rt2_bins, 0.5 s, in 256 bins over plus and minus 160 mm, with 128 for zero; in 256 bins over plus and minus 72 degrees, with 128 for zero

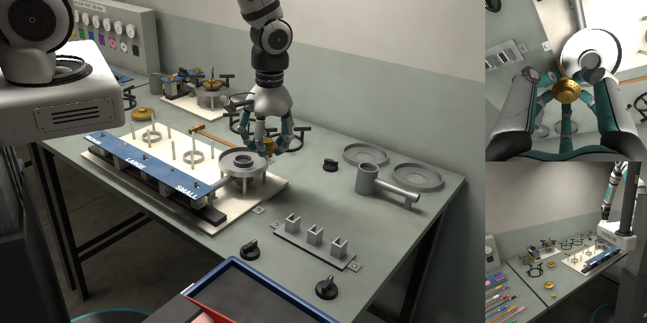R 479 -47 122, 0 0 -100, 74 68 0, 45, tips 0 -30 146, 29 -9 146, 18 25 146, -18 25 146, -29 -9 146. Base. Camera 71 -805 589, 36 78 -51, 91 -41 0

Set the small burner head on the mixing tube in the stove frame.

0 101 159 113 128 128 128 207 128 128 128 128 128 128 128 128 128 128 128 128 128 128 128 128 128 128
